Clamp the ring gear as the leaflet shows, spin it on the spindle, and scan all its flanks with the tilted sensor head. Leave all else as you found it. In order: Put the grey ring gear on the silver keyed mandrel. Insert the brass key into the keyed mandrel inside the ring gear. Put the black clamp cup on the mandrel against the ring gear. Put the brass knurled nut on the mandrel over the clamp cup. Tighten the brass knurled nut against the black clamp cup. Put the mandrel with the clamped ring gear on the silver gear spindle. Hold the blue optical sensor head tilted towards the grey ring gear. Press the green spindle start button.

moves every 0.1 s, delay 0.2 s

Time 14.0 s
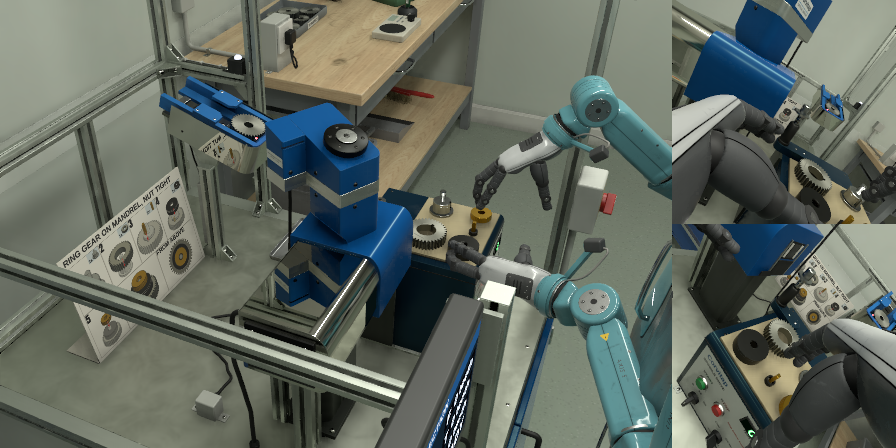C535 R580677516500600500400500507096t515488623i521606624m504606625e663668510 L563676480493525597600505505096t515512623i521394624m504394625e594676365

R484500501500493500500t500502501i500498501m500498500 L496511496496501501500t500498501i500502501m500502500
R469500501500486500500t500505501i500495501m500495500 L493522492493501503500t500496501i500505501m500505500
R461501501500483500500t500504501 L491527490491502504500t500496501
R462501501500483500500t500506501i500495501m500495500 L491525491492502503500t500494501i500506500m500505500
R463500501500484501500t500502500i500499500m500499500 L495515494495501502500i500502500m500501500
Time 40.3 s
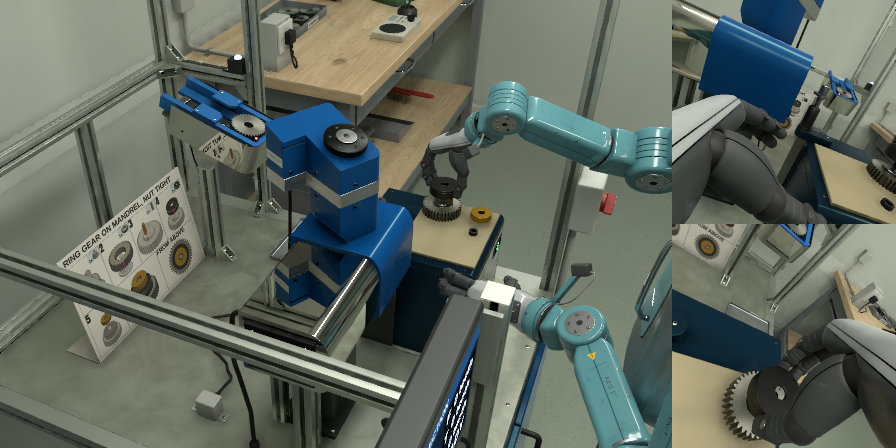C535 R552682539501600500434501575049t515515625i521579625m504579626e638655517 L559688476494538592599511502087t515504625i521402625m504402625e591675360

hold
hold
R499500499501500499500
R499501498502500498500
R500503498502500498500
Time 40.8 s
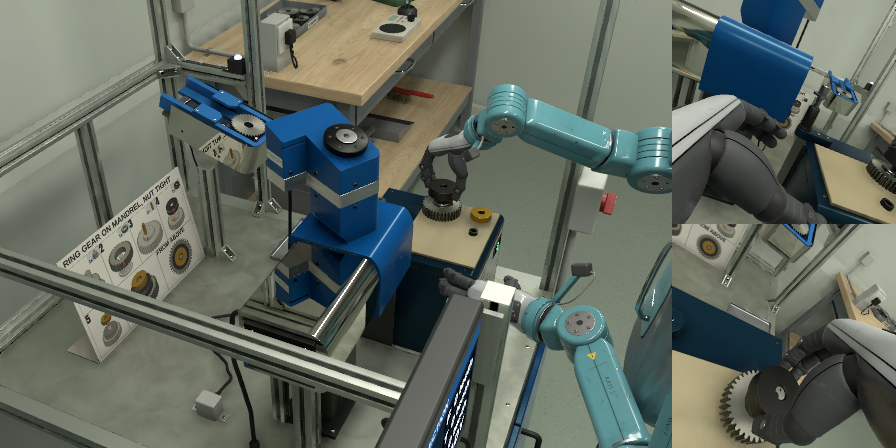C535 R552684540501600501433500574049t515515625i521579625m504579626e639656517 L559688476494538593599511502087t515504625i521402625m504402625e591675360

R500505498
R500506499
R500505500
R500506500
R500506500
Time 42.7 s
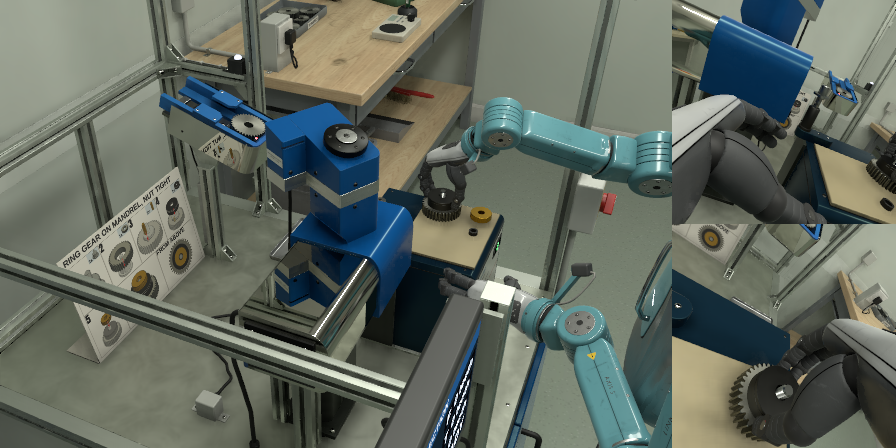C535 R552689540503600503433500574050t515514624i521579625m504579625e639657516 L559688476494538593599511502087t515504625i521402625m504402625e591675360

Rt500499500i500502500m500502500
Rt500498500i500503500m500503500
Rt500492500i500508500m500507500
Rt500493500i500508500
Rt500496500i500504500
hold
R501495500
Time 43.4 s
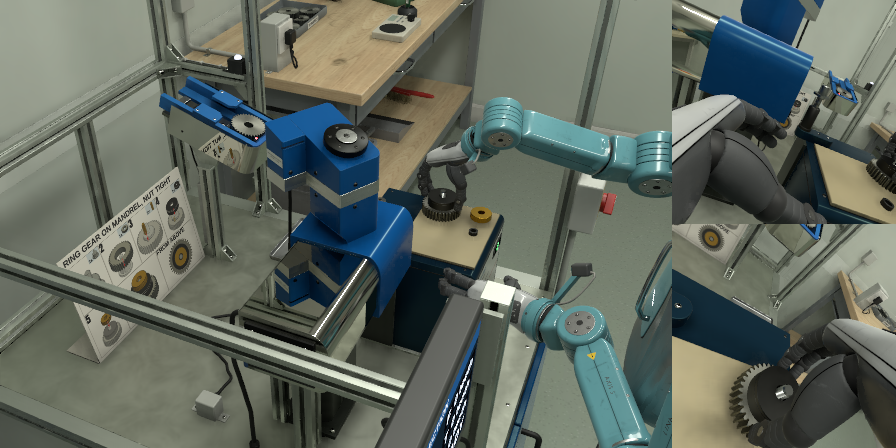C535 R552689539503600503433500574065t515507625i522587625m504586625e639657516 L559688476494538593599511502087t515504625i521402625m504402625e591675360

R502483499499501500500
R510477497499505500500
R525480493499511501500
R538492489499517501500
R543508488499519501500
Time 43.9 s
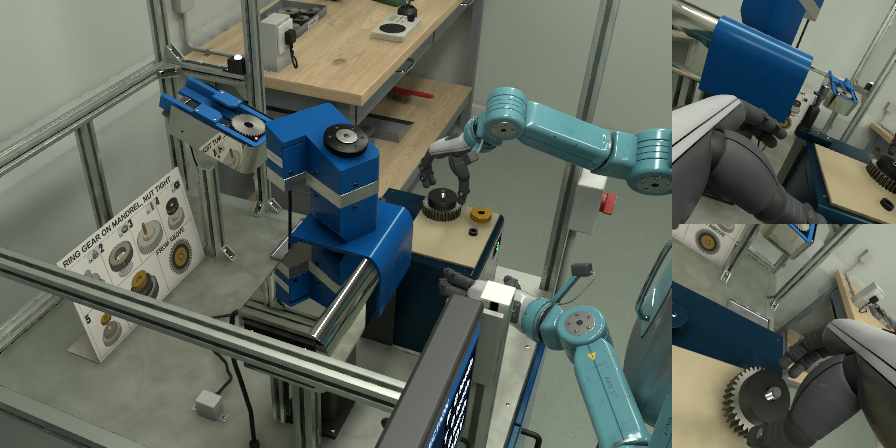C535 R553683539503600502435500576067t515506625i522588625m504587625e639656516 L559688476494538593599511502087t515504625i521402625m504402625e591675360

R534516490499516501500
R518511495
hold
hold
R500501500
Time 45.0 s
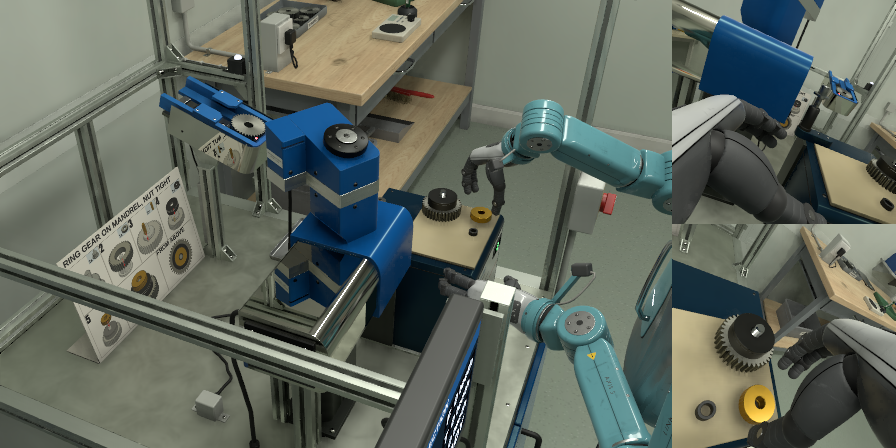C535 R570686534500600500456500590063t515507625i521585625m504586625e650664512 L559688476494538593599511502087t515504625i521402625m504402625e591675360

R500513500t500509500i499494500m500497500
Rt500501500i500499500m500499500
Ri500501500
R500500500
Rt500502500i500497500m500498500
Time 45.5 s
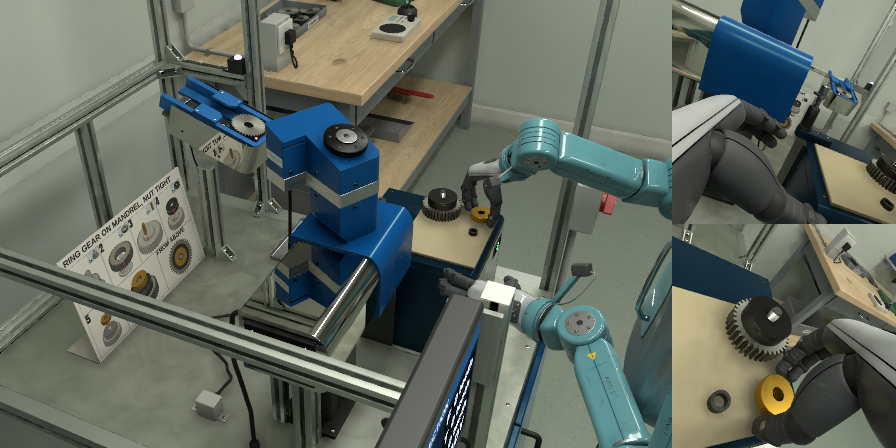C535 R570694534500600500456500590052t515514625i521580625m504581625e652665510 L559688476494538593599511502087t515504625i521402625m504402625e591675360

Rt500508500i500491500m500492500
Rt500512500i500488500m500488500
Rt500511500i500490500m500489500
Rt500505499i500497499m500499499
Rt501514496i499492497m500499498
Rt502525492i499485495m500496497
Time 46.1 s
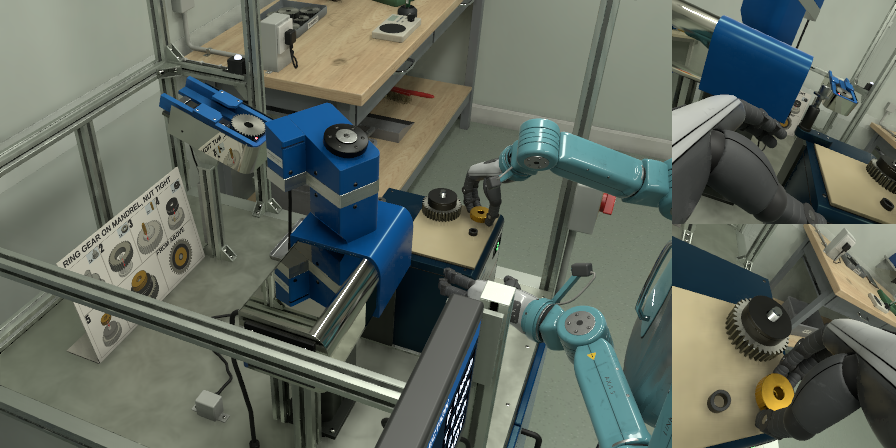C535 R570694534500600500456500590035t515521625i521571626m504571626e652666510 L559688476494538593599511502087t515504625i521402625m504402625e591675360

Rt503526492i499483496m500494498
R500498500t503526492i499479495m500491498
R500491500t503526492
R498482500500499500500i499478494
R495479501500493500500e495492511
R492480502500487500500
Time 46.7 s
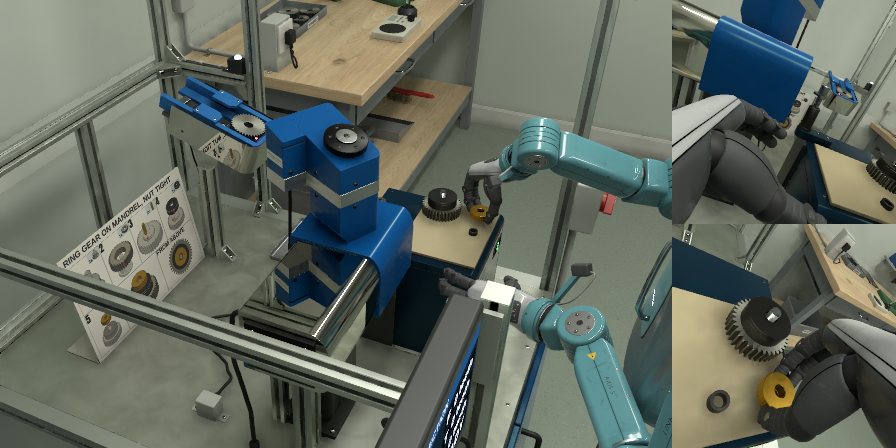C535 R570691534500600500456500590032t515524624i521571625m504570624e651665511 L559688476494538593599511502087t515504625i521402625m504402625e591675360

R490483504500484500500t503526492i500481495
R489484504499483500500t503525493m501493498
R488486505499483500500
R486488505500483500500t503523493i499482495
R484492505500483500500i499483495m500494498
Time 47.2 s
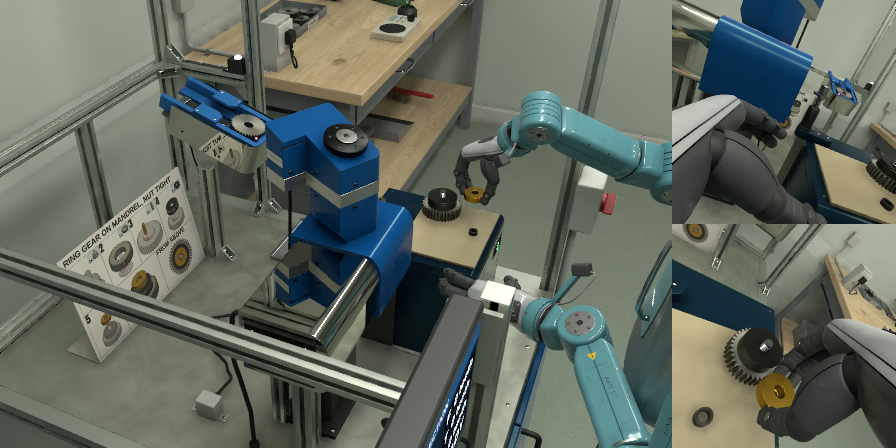C535 R566683535501600500438501578032t515523624i522571625m504570625e650661517 L559688476494538593599511502087t515504625i521402625m504402625e591675360

R483495506500483500500
R482496506500483500500t502522494
R482497506500483500500
R484501505500483501500
R486506505500484501500
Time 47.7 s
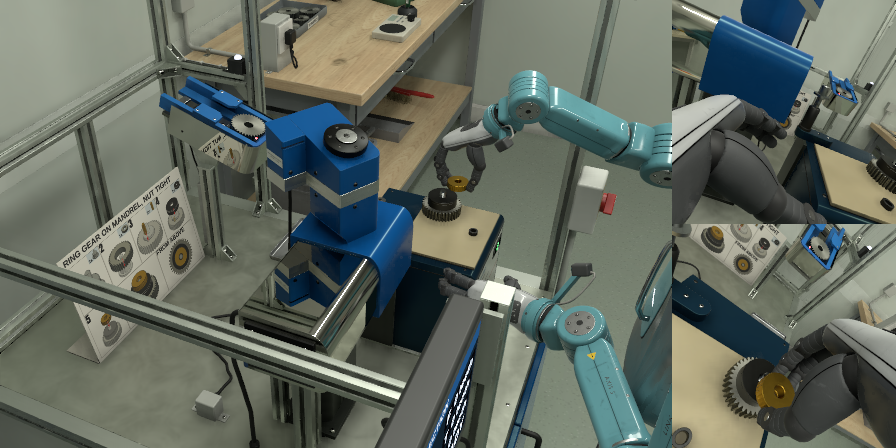C535 R557679538502600500416501555032t515523624i522571625m504570625e646655522 L559688476494538592599511502087t515504625i521402625m504402625e591675360

R492505503500490501500
R497502501
R500500500500499500500t503523493
hold
hold
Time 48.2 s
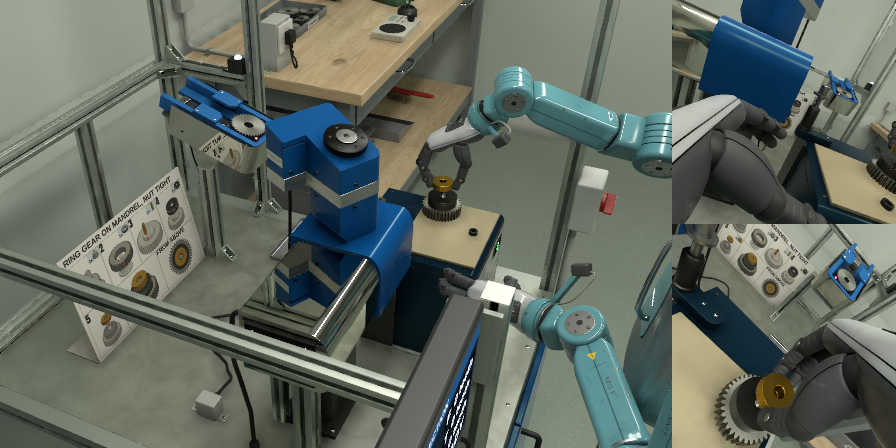C535 R552680540501600500406501535032t514523624i522571625m504570625e643652524 L559688476494538593599511502087t515504625i521402625m504402625e591675360

R501501500500500501500 L496500521499503500500
R502502499501500502500t504524493i498483495m500493498 L491500543499506500500
R502504500 L489499553499507500500
R501504500 L489499552498506500500e477497547
R500503499 L490499552498507500500e476493547
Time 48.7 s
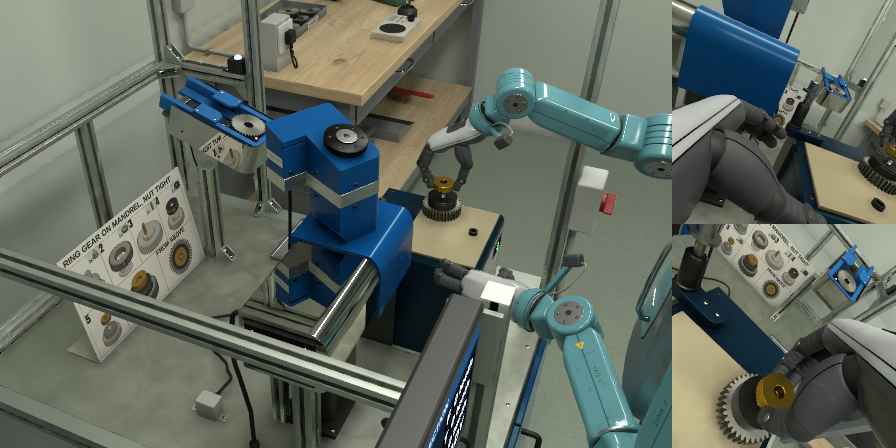C535 R552681540500600501406500535032t515523624i522571625m504570625e644653524 L558688485498538592599511497087t515504625i521402625m504402625e588676368

R500503499 L489499552498507500500e479490547
R500503500 L490500552498507500500e481487548
R500502500500502500500 L491500551498507500500
R500501500500511500500 L492502546498506500500e487482544
R500501500500520500500 L495504541498504500500e488480541
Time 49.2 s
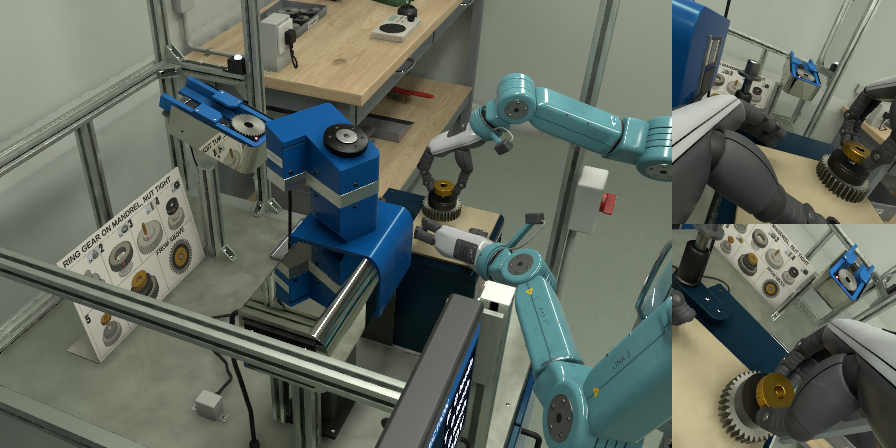C535 R552683540499600501406499535032t516523624i521571625m504569624e645653523 L553687513509540591598511485087t515504625i521402625m504402625e577672394

R500501500500525500500 L498507533e493481535
R500501500500526500500 L501510527e499482531
R500501500500527500500 L503512524500500500500e504483530
R500501500500526500500t501524493m501494498 L503510522e506482529
R500499500500517500500 L502506514e505488519
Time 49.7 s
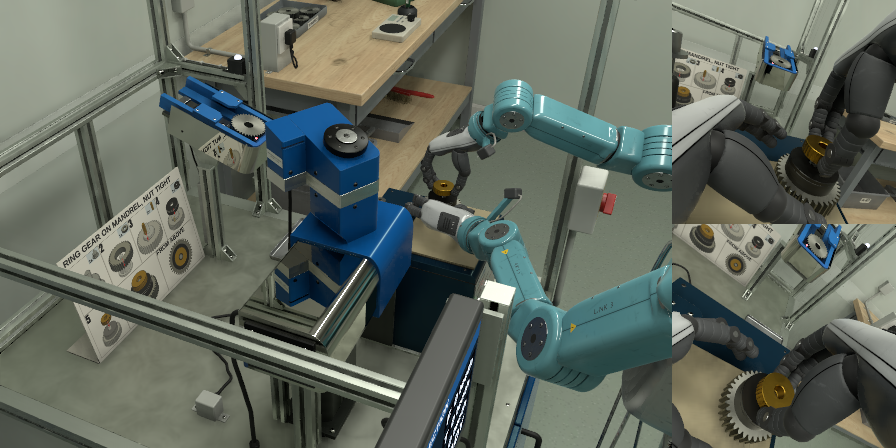C535 R552683540499600501423499564032t516523624i521571625m504569624e641656518 L552690533515542589597511479087t515504625i521402625m504402625e573662414

R500498500
hold
R500498500
hold
R500498500
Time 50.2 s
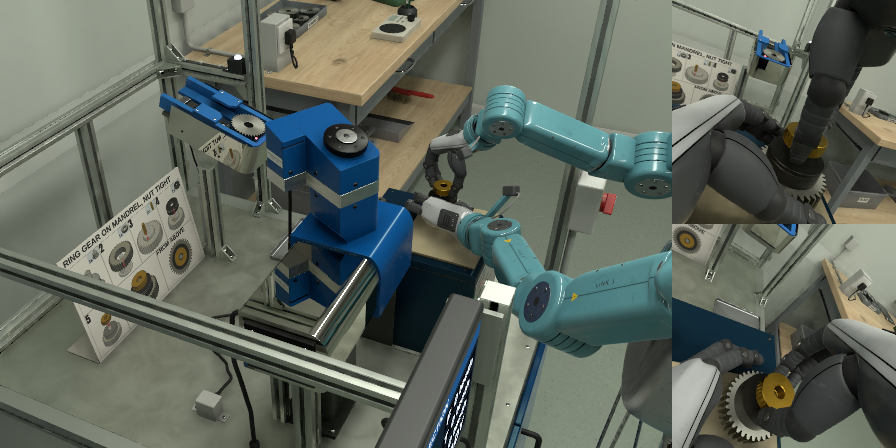C535 R552682540500600501442499581032t515523624i521571625m504570625e637656515 L553693539515542589597511479087t515504625i521402625m504402625e575657422

Rt502519496i499486497m500495499 Lt500498500i500504500m500503500
Rt501506499i500495499m500498499 Lt500492500i500509500m500508500
Rt500499500i500501500m500501500 Lt500489500i500513500m500512500
Rt500499500i500501500m500501500 Lt500490500i500512500m500512500
Rt500499500i500502500m500502500 Lt500491500i500506500m500499500
Rt500498500i500502500m500503500 Lt500497500i500502500m500502500
Rt500494500i500506500m500506500 Lt500484500i500507500m500506499
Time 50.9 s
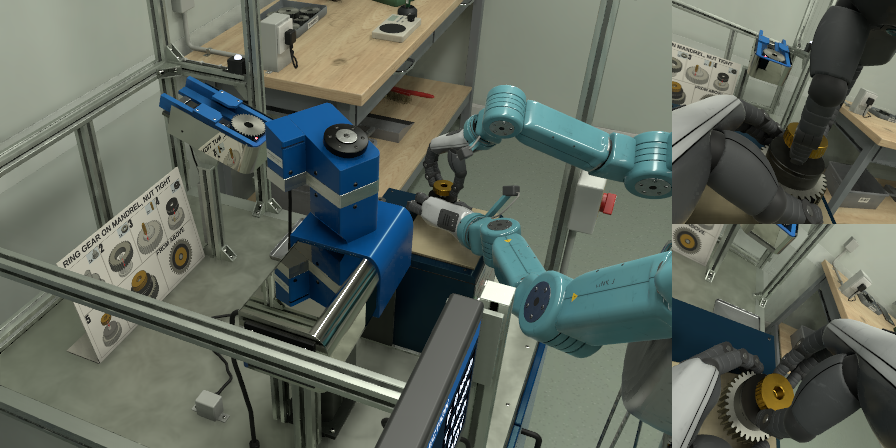C535 R552682540499600501442499581036t515521624i521573625m504571625e637656515 L552693539515542589597511479069t515496625i521414625m504410625e575657422

Rt500493500i500506500m500506500 Lt501474498i499515499m500512499
Rt500495500i500504500m500505500 Lt502470496i499517498m500514498
Lt502469496i499518498m500515499
Lm501515498
hold
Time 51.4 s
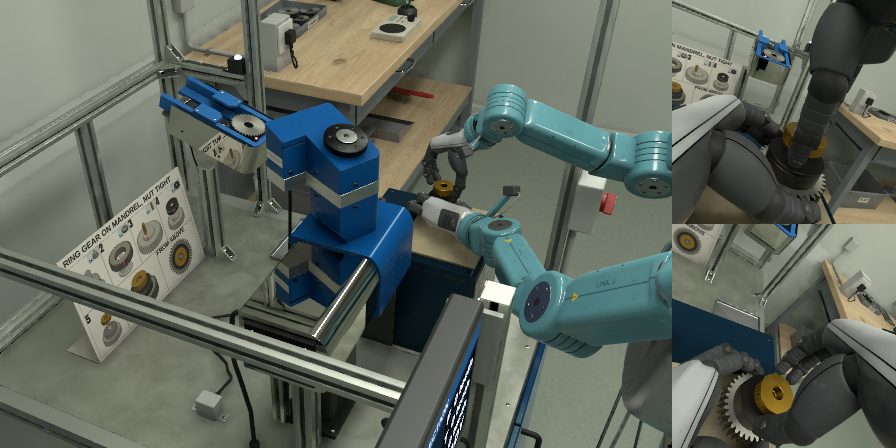C535 R552682540499600501441499581049t515514624i521579625m504578625e637656515 L553693539515542589597511479065t515494625i521417625m504410625e575657422

hold
R488501505499500500500e490491504
R478501510498500499500e481481508
R478500511e481480507
R483500511t501506500 L500501500
R489500515t500510500
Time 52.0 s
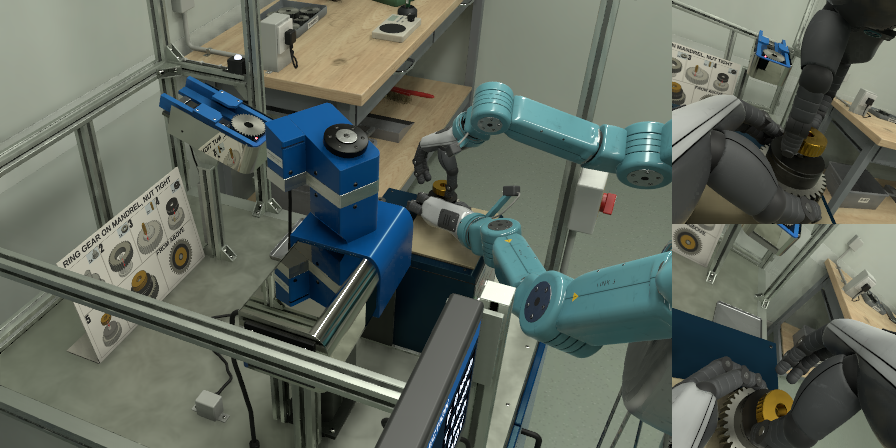C535 R547682542501600499441501581057t514507624i521579625m504579625e633653516 L553693539515542589597511479065t516493625i522417626m504410625e575657422

R495501518t498512500
R502501518t496512499
R509501517t493510499
R515501514t490507499
R518501508t489501500
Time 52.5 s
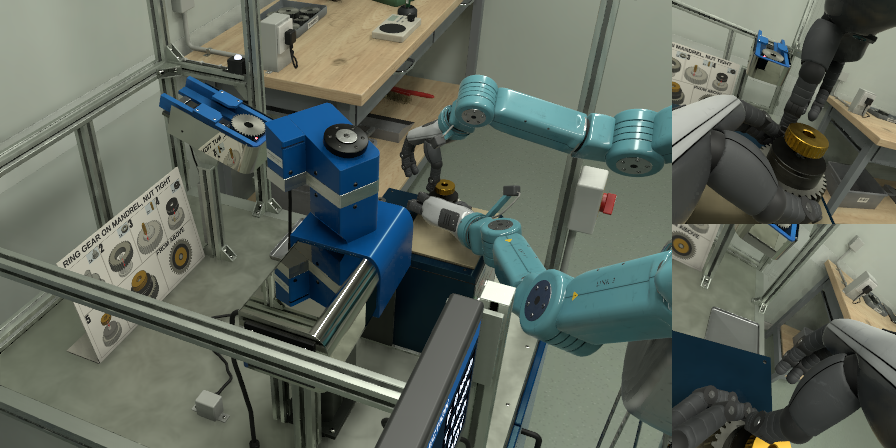C535 R543682548500600499442501581047t522517624i521579625m504579625e628647518 L553693540515542589597511478065t516494625i522418626m504410625e576657423

R518503499t491495500
R516503493t494491501
R511502487t497489501
R506502483t501487501
R499502482t504487501
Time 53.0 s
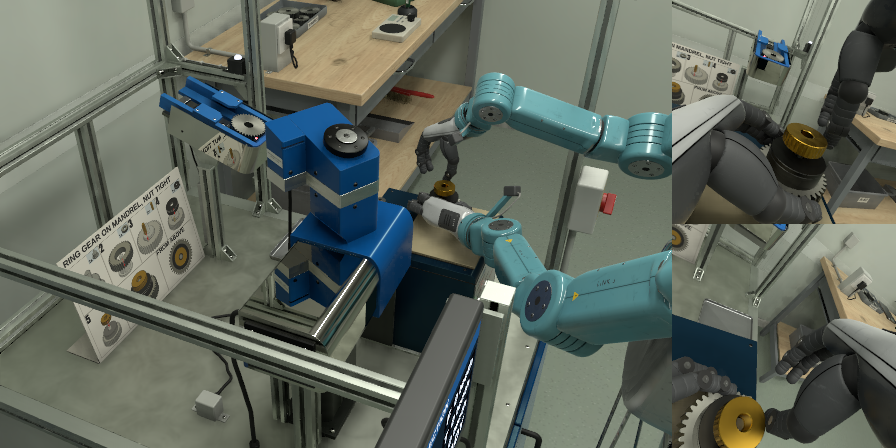C535 R551682550500600500442500581040t509524623i521579625m504579625e635650520 L553693539515542589597511479065t516494625i522418626m504410625e576657422

R492501483t506489501
R486501487t509494501
R484500492t512499501
R483500499t513505501
R485500507t511509501
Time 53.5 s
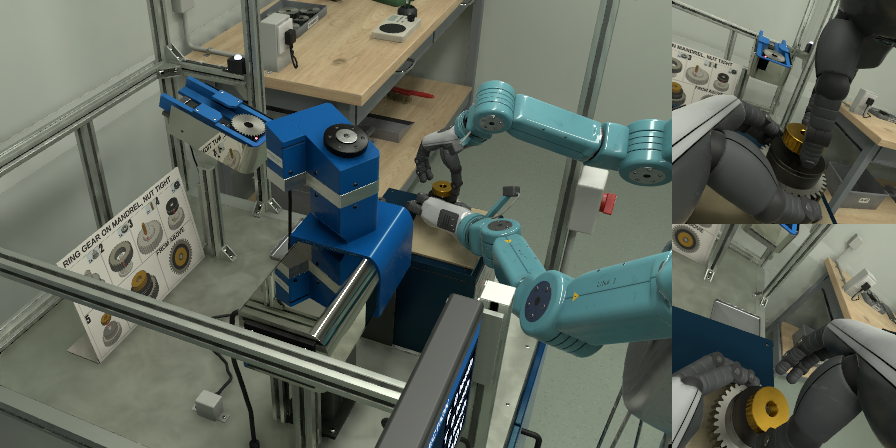C535 R548683543501600499441501581060t508504623i521579625m504579625e634652518 L552693539515542589597511479065t516493625i522418626m504410625e575657422

R489500513t506513501
R495500516t501514500
R502500517t498514500
R508500517t496510500
R514501513t494506500
